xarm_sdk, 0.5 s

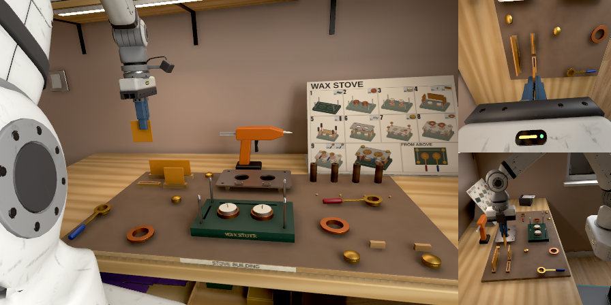R 591 251 195, 0 0 -100, -98 -18 0, 3. Base. Camera -13 -204 329, 90 33 -30, 32 -94 -6
arm.set_servo_cartesian([591.3, 251.2, 195.0, -179.9, 0.2, -79.8])
arm.set_gripper_position(22)
base.move(0.0, 0.0, 0.0)

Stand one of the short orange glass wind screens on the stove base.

arm.set_servo_cartesian([546.6, 167.5, 227.6, -179.9, 0.0, -46.5])
arm.set_gripper_position(0)
base.move(-0.1, 0.0, 0.0)
